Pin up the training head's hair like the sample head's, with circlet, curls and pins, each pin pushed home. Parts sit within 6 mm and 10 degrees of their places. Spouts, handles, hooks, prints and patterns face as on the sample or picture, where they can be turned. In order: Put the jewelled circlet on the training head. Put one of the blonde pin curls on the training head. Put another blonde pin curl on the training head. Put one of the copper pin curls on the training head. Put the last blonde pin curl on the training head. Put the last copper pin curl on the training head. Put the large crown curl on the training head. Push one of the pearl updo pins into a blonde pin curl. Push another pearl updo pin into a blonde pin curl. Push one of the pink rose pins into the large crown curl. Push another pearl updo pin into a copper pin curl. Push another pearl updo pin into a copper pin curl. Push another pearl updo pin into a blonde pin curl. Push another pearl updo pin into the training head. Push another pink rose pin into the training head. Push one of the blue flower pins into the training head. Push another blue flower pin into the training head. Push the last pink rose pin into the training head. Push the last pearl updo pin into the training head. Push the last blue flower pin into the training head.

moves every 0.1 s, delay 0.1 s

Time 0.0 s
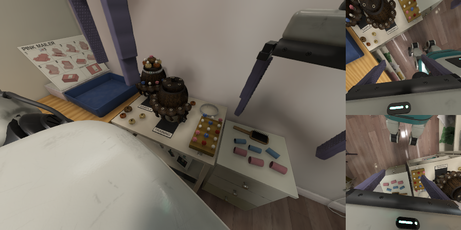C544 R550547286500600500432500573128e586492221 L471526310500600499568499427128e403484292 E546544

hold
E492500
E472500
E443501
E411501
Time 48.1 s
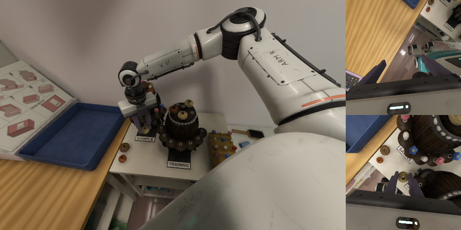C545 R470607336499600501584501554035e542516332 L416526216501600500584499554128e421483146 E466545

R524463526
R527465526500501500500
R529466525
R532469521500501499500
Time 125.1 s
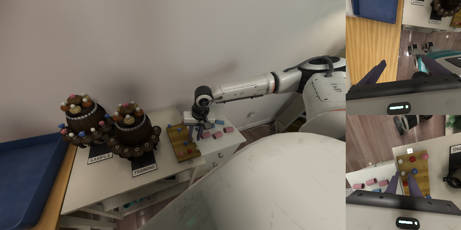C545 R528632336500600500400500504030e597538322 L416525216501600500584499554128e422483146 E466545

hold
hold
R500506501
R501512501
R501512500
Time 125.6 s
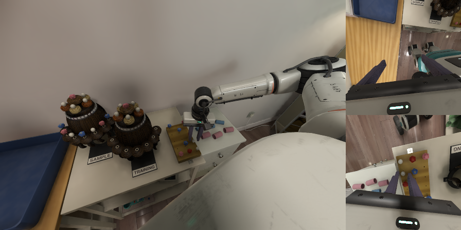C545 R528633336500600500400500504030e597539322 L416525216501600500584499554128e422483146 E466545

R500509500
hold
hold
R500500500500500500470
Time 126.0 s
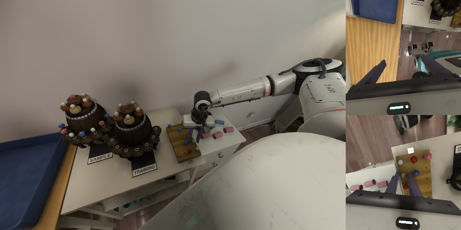C545 R529637336500600500400500504030e596540323 L416525216501600500584499554128e422483146 E466545

hold
hold
hold
hold
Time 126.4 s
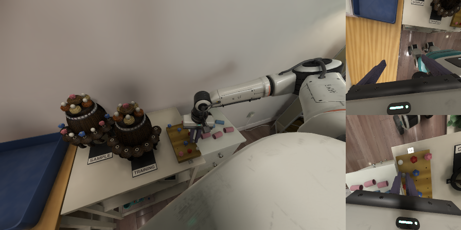C545 R529637336500600500400500504015e596540323 L416525216501600500584499554128e422483146 E466545

hold
R500499500
R500494500
R500486500
R500477500
R499471500
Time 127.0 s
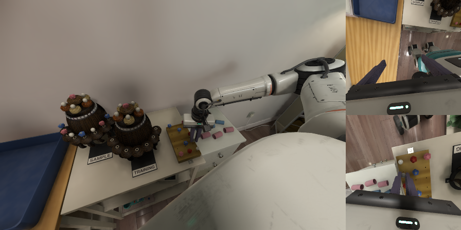C545 R529634336500600500400500504014e597539322 L416525216501600500584499554128e422483146 E466545

R493468496e501489499
R485467492
R477467488
R471468484
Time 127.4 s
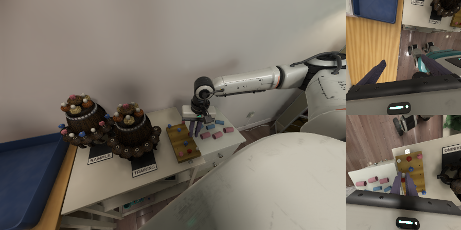C545 R525620334500600500400500504014e597535322 L416525217501600500584499554128e421483146 E466545

R467469483
R463471481e464483516
R460474480499500500500e459481515
R458476481
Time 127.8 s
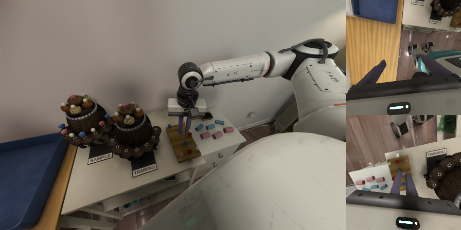C545 R511606327501600500400501504014e585529329 L416525216501600500584499554128e421483146 E466545

R457478481499500500500
R456480480
R455483481
R453486482
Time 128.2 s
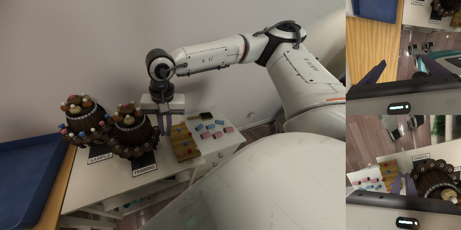C545 R491596318502600499400502504014e564522334 L416525216501600500584499554128e422483146 E466545

R453489484e452490497
R454493486e455491494
R456496489
R459500491500499502500
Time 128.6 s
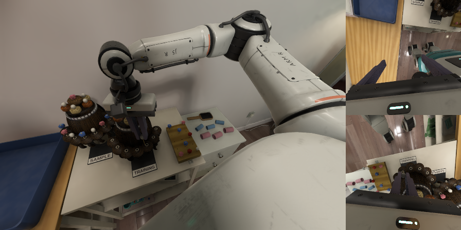C545 R470591312502600499400502504014e541518333 L416525217501600500584499554128e422483146 E466545

R466503495501499502500
R474506499
R485510501
R495511501
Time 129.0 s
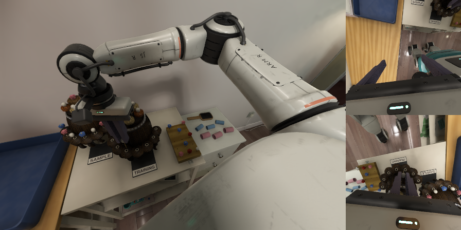C545 R455592309501600500400501503014e527519330 L416525216501600500584499554128e422483146 E466545

R500507500
hold
hold
hold
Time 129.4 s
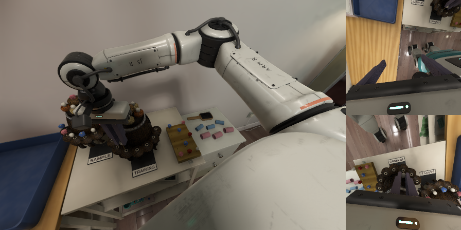C545 R454595309500600500400500503014e526521330 L416525216501600500584499554128e421483146 E466545

R501503501
R502507502
R502511501
R501513499
R500515499
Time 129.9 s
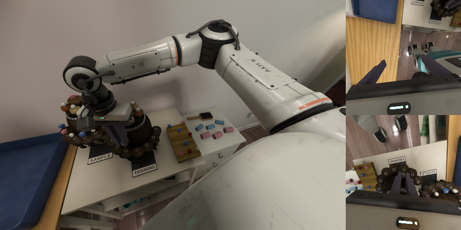C545 R454598310500600500400500503014e526522330 L416525216501600500584499554128e421483146 E466545

R500517499
R500517499
R501515499
R501510500
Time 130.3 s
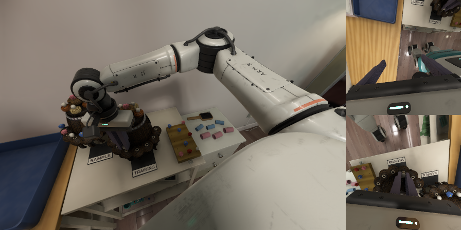C545 R454604309500600500400500503014e525525330 L416525217501600500584499554128e421483146 E466545

hold
hold
hold
R501503500
R501500500500500500516
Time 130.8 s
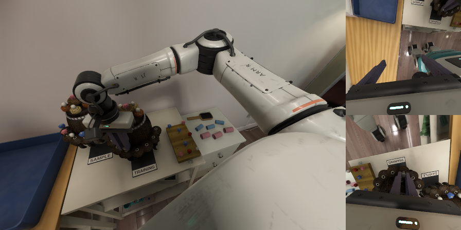C545 R454605309500600500400500503014e525526331 L416526217501600500584499554128e421483146 E466545

R501499500
hold
hold
hold
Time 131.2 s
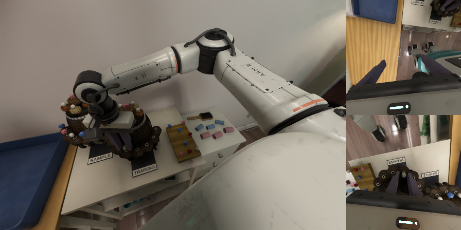C545 R454605309499600500400499503030e526526331 L416525216501600500584499554128e421483146 E466545

hold
R499498500
R500490500
R502482500500501500500
R512484499500502500500
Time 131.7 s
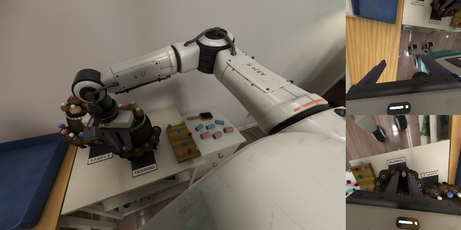C545 R454603309500600500400500503030e526525330 L416525216501600500584499554128e422483146 E466545

R524490499500503499500e521490505
R535497501499505499500e532493508
R542504501499507500500e539498509
R546510502500508500500
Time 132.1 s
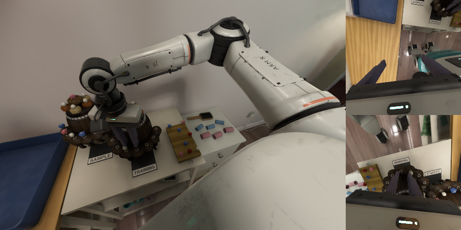C545 R464598309500600500400500508030e535521332 L416525216501600500584499554128e422483146 E466545

R548515504500508499500
R547521507500509499500
R545525508500509499500
R542529509500509499500
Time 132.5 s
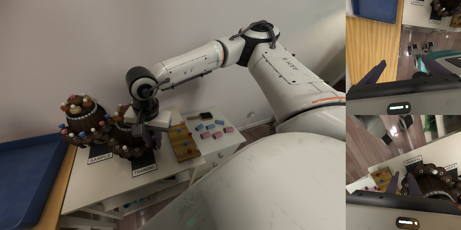C545 R485604311500600500402499521030e555524335 L416525216501600500584499554128e421483146 E466545

R538532511500508500500
R534533511500508500500
R530533510500507499500e529513495
R524531509500506499500e520512495
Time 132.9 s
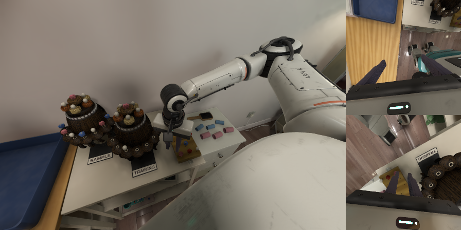C545 R502618315499600500406499534030e573531333 L416525216501600500584499554128e421483146 E466545

R518527507500504500500e514511495
R510521504500502500500e507508498
R503513502
R500507500
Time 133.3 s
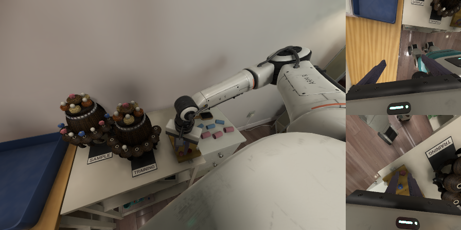C545 R511630318500600500408500540030e580536331 L416525216501600500584499554128e422483146 E466545

hold
hold
hold
R500506500
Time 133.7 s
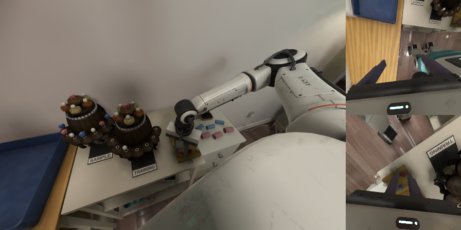C545 R511632318500600500408500540030e579537332 L416525216501600500584499554128e421483146 E466545

R500512500
R500512500
R500509500
R500505500
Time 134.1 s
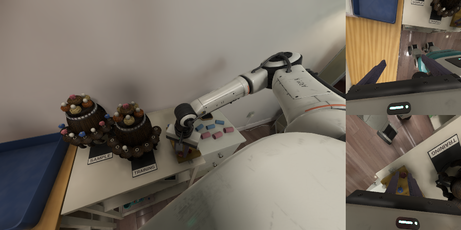C545 R511636318500600500408500540030e578539332 L416525216501600500584499554128e421483146 E466545

hold
hold
R500500500500500500470
hold
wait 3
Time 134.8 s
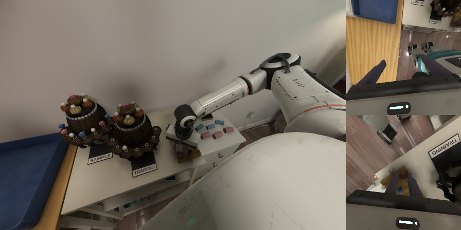C545 R511637318500600500408500540022e578539332 L416525216501600500584499554128e421483146 E466545

hold
R500496500
R500490500
R499482500
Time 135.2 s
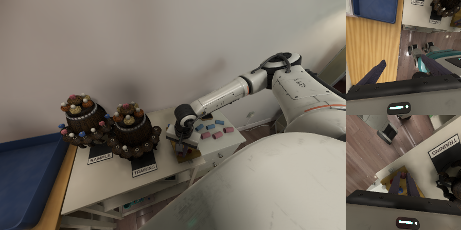C545 R511636318500600500408500540020e578539332 L416525216501600500584499554128e421483146 E466545

R500474500
R494467499
R483460497
R474458494e477478506
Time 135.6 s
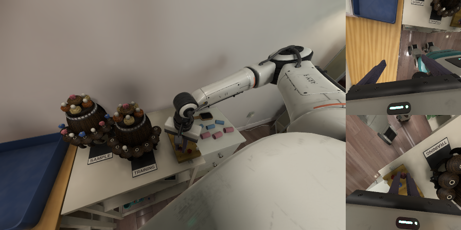C545 R508623317500600500408500540020e580535331 L416525216501600500584499554128e421483146 E466545

R470459493e472478506
R467460493499500500500e468478504
R465462493
R462465494
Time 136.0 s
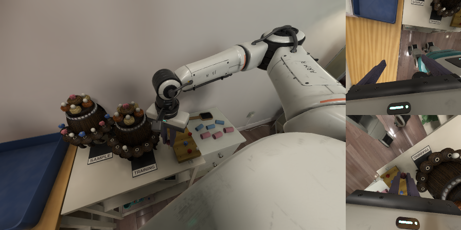C545 R494604315500600500408500540020e568525334 L416525216501600500584499554128e421483146 E466545

R460467494
R458470494500500501500
R456473495
R454478497
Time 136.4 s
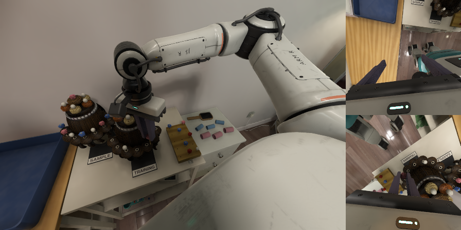C545 R476590312500600499408500540020e551517334 L416525216501600500584499554128e422483146 E466545

R452483498
R451491499e457495488
R453501502e460500487
R460513504
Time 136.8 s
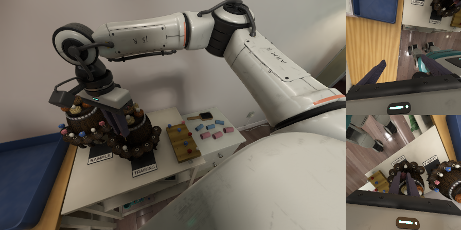C545 R455584312500600499408500540020e531514329 L416525217501600500584499554128e422483146 E466545

R471524505501500500500
R482526504
R493520502
R499511501
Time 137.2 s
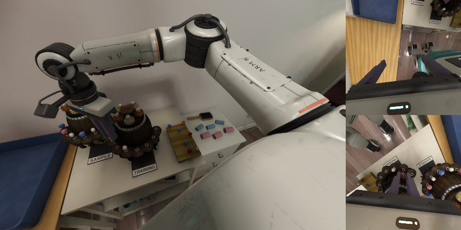C545 R444593313501600499408501540020e518519325 L416525216501600500584499554128e422483146 E466545

R501504501
hold
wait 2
R500500500
R500502500
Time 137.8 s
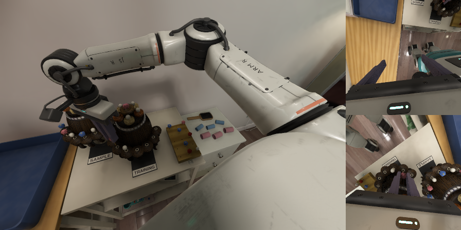C545 R444595313500600500408500540020e517520326 L416525216501600500584499554128e421483146 E466545

R501506500
R501510500
R500512500
R500514499
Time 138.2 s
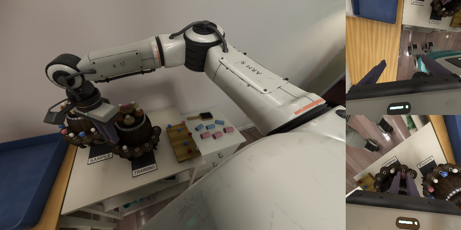C545 R444598313500600500408500540020e517522326 L416525216501600500584499554128e421483146 E466545

R500517499
R500517499
R500516499
R500512499
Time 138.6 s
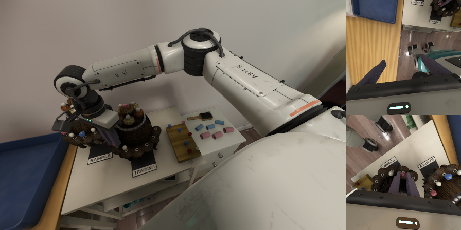C545 R444604313500600500408500540020e517525327 L416525216501600500584499554128e421483146 E466545

hold
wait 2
R500503499
R500500499500500500510
R500499499
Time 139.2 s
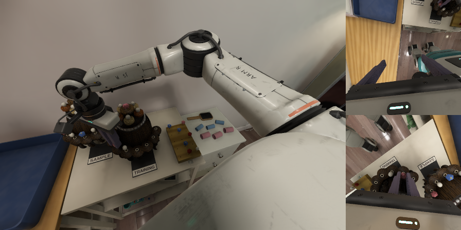C545 R443605313500600500408500540020e516525327 L416525216501600500584499554128e421483146 E466545

hold
R500499500499500500500
R500498501
R500490501
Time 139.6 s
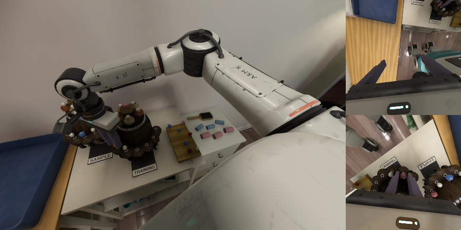C545 R444605313500600500408500540030e517525327 L416525216501600500584499554128e421483146 E466545

R503480499
R515475497500501500500
R529474495500503500500
R541477497499504500500e538481511
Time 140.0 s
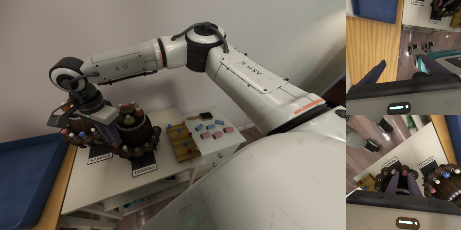C545 R447597312500600500409500541030e520521327 L416525216501600500584499554128e422483146 E466545

R547482500499505500500
R548491508499506499500
R547499517499506499500
R543508526499507499500
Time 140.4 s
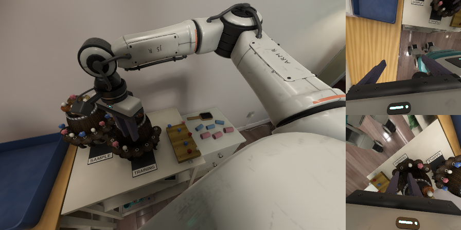C545 R466589313499600500412499547030e539516332 L416526217501600500584499554128e421483146 E466545

R538514533500508499500
R532519537500508499500
R526523539500508499500
R521526541500508499500e519510500
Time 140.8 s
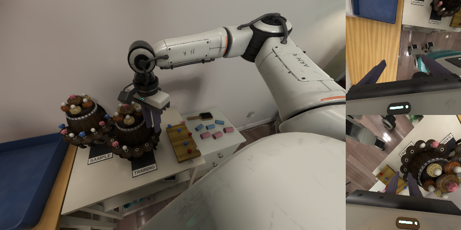C545 R483595326499600499418500557030e558520334 L416525216501600500584499554128e421483146 E466545

R517528541501508499500e514510500
R513531539501507500500
R512534538501507500500
R510537536501507500500
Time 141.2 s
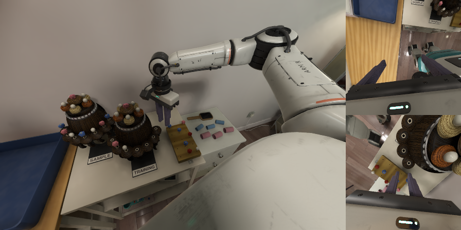C545 R492607344500600499425501567030e565526335 L416525216501600500584499554128e422483146 E466545

R507538534501506500500
R505537530501504500500
R504533524501503500500
R502524514
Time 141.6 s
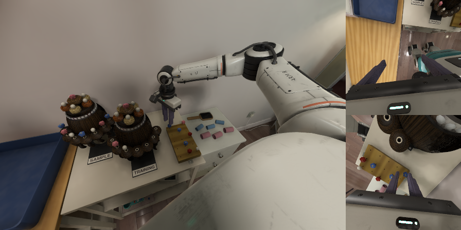C545 R496624359500600499432501573030e563535335 L416525216501600500584499554128e422483146 E466545

R500515504
R499507500
hold
hold
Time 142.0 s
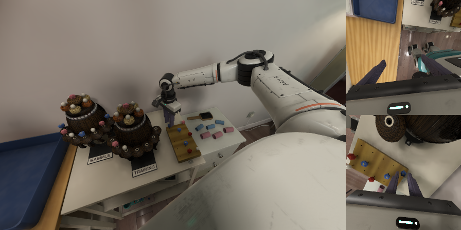C545 R496632362500600500433500574030e561538336 L416525216501600500584499554128e422483146 E466545

hold
R500506499
R500512499
R500513500
R500509500
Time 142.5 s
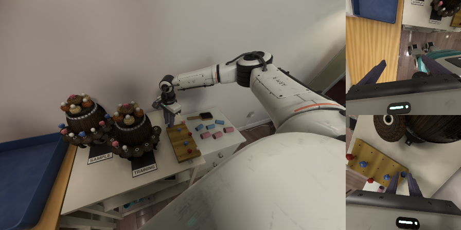C545 R496634362500600500433500574030e561540336 L416525216501600500584499554128e422483146 E466545

R500505500
hold
hold
R500500500500500500470
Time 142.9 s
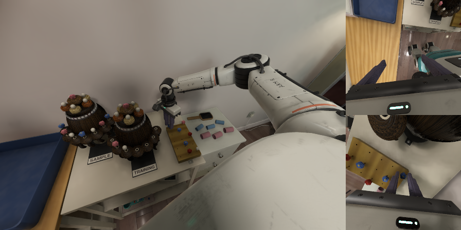C545 R496637362500600500433500574030e560541336 L416525216501600500584499554128e422483146 E466545

hold
hold
hold
R500499500
R500493500
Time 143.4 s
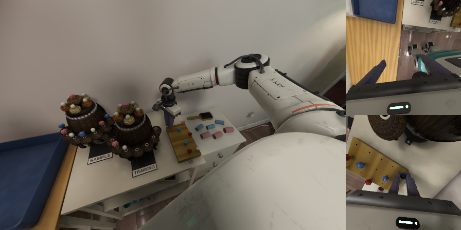C545 R496637362500600500433500574020e560541336 L416525216501600500584499554128e422483146 E466545

R500486500
R500477500e505487500
R499470500e505482499
R495461498
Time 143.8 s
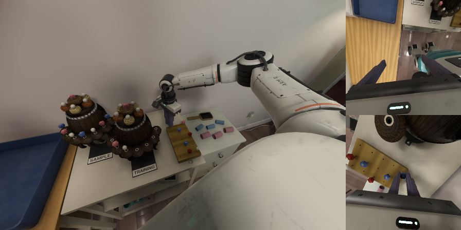C545 R496631362500600500433500574020e562538336 L416525216501600500584499554128e421483146 E466545

R490454497500500500500
R485451496
R484451496500500501500
R482451495
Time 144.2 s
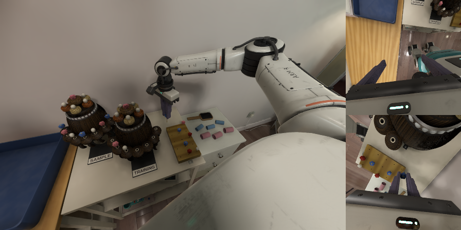C545 R492612361500600501433499574020e561530335 L416526216501600500584499554128e421483146 E466545

R481452495
R480453494500500500500
R479453493500500501500e482477495
R476454492
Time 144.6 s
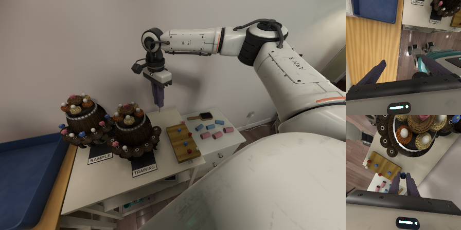C545 R484590359499600501433499574020e556521335 L416526216501600500584499554128e421483146 E466545

R475455491501500501500
R472458489
R468462487500500501500
R464469483500500501500
